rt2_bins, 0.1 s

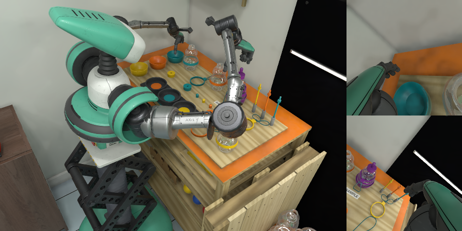R 486 -198 1245, 1 0 -100, 100 1 1, 96, tips 15 -12 123, 23 106 124, 6 106 125, -10 40 67, -22 39 60. L 682 448 965, 0 0 -100, -79 -62 0, 96, tips 15 28 114, 21 -122 114, 4 -123 115, -13 -123 112, -29 -119 90. Base. Camera -295 -858 1848, 44 61 -66, 82 -57 2

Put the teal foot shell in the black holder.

0 128 128 128 128 128 128 0 128 128 128 128 128 128 128 128 128 128 128 128 128 128 128 129 131 123 128 128 128 0 128 128 128 128 128 128 128 128 128 128 128 128 128 128 128 128 128 128
